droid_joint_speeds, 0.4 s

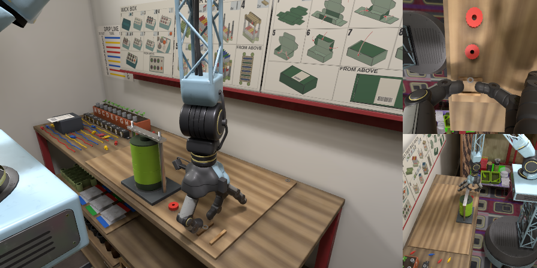R joints 10 40 2 137 -27 2 21, 474 -57 819, 0 0 -100, 100 -4 0, 21, tips 0 -24 158, 30 123 159, 0 20 160, -30 124 157. Torso joints 557. Base. Camera 81 -400 1275, 69 62 -38, 66 -75 -2

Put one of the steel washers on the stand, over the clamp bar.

[-0.02, 0.05, -0.03, -0.02, 0.00, -0.03, 0.00, 0.87, 0.000, 0.008, 0.002, 0.000, 0.003, -0.003, 0.000, 0.005, 0.003, 0.000, 0.000, 0.002, 0.000, 0.000, 0.000, 0.000]
